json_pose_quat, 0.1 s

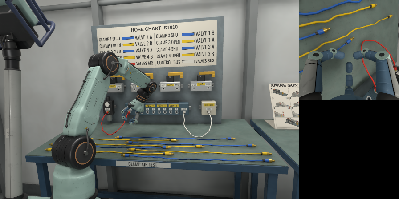R 437 -82 97, -8 50 -86, 78 57 26, 24, tips 0 -20 133, 17 10 133, -18 10 132. Base. Camera -706 -402 463, 97 16 -19, 15 -99 -4
{"arm": {"position": [0.437, -0.082, 0.097], "rotation": [0.146, -0.407, -0.875, -0.219], "gripper": 0.024, "thumb": [0.000, -0.020, 0.133], "index": [0.017, 0.010, 0.133], "middle": [-0.018, 0.010, 0.132]}, "base": [0.000, 0.000, 0.000]}

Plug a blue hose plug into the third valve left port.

{"arm": {"position": [0.431, -0.063, 0.063], "rotation": [0.154, -0.381, -0.887, -0.212]}}
